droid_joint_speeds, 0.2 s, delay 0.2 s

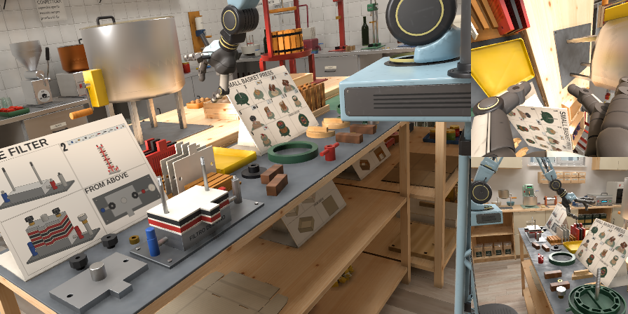R joints -5 26 -12 129 10 -18 10, 738 -105 280, 67 -19 -71, 64 -34 69, 72, tips 0 -49 176, 30 125 157, 0 46 178, -30 118 163. Torso joints 659. Base. Camera -110 1036 472, 54 -79 -30, -84 -52 -13

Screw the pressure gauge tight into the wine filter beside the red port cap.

[0.57, -0.02, 0.23, -0.11, -0.62, 0.28, -0.18, 0.53, 0.000, 0.000, 0.000, 0.000, 0.000, 0.000, 0.000, 0.000, 0.000, 0.000, 0.007, -0.010, 0.000, 0.000, 0.000, 0.00]
